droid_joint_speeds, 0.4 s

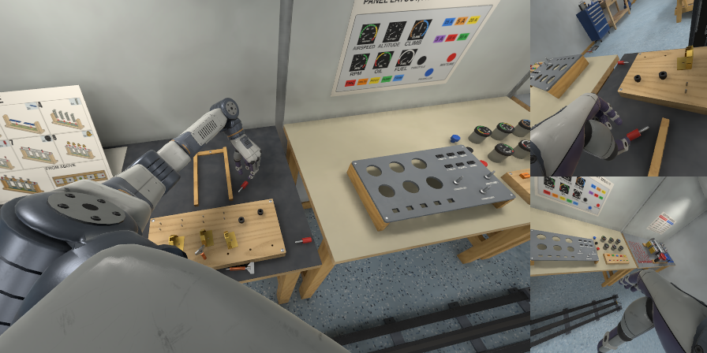R joints 117 89 -67 107 -86 103 -161, 391 -469 557, 0 0 -100, 100 0 0, 96, tips 15 -12 123, 21 106 124, 4 106 125, -13 107 122, -28 104 102. L joints 34 39 -20 56 80 -100 -90, 498 385 60, -20 -1 -98, -3 100 0, 13, tips 15 -27 124, 15 -66 125, 6 -43 74, -10 -41 66, -22 -39 60. Torso joints 855. Base. Camera 112 42 699, 51 34 -79, 56 -83 0

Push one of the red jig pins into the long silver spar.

[0.00, 0.00, 0.00, 0.00, 0.00, 0.00, 0.00, 0.00, 0.000, 0.000, 0.000, 0.000, 0.000, 0.000, 0.000, 0.000, 0.000, 0.000, 0.000, 0.000, 0.000, 0.000, 0.000, 0.01, -0.09, -0.05, -0.26, -0.07, 0.11, -0.19, 0.86, 0.000, 0.000, 0.000, 0.000, 0.000, 0.000, 0.000, 0.000, 0.000, 0.000, 0.000, 0.000, 0.000, 0.000, 0.000, 0.000, 0.000, 0.000, 0.000]
